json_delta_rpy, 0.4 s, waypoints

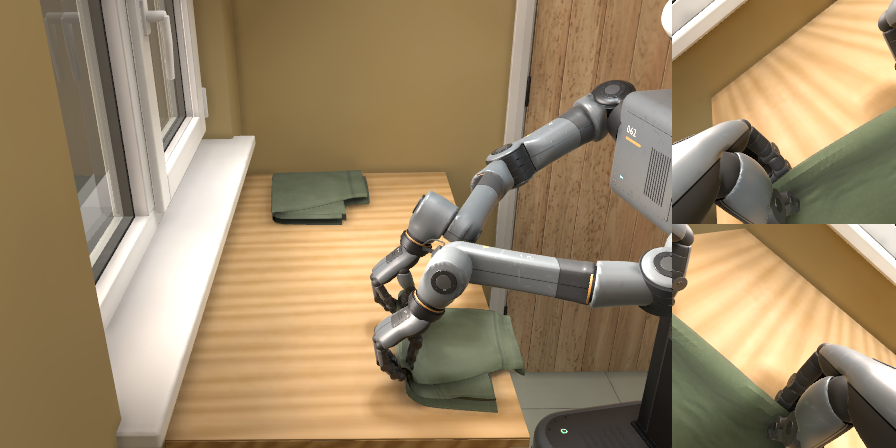R 682 70 48, -17 4 -99, 97 -19 -17, 3, tips 16 30 124, 24 50 125, 6 51 125, -13 49 121. L 719 251 48, -17 -2 -99, -97 18 16, 4, tips 16 -33 123, 24 -55 124, 6 -53 126, -13 -50 121. Base. Camera 1008 1294 880, -15 -88 -45, -98 17 -2

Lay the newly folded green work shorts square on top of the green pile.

{"right": {"position": {"x": -14.9, "y": 2.4, "z": 156.5}, "rotation": {"roll": 0.7, "pitch": 3.0, "yaw": -0.1}, "grip": 0.00, "thumb": {"thumb_x": 6.0, "thumb_y": 41.6, "thumb_z": -19.7}, "index": {"index_x": -2.1, "index_y": -23.6, "index_z": -12.2}, "middle": {"middle_x": 0.0, "middle_y": -11.6, "middle_z": -6.5}, "ring": {"ring_x": 0.5, "ring_y": -1.1, "ring_z": -0.6}}, "left": {"position": {"x": -16.2, "y": 3.1, "z": 156.6}, "rotation": {"roll": 0.5, "pitch": 3.0, "yaw": 0.2}, "grip": 0.00, "thumb": {"thumb_x": 5.1, "thumb_y": -35.2, "thumb_z": -17.2}, "index": {"index_x": -2.0, "index_y": 18.6, "index_z": -9.0}, "middle": {"middle_x": 0.0, "middle_y": 14.5, "middle_z": -7.4}, "ring": {"ring_x": -0.1, "ring_y": 1.5, "ring_z": -0.4}}}
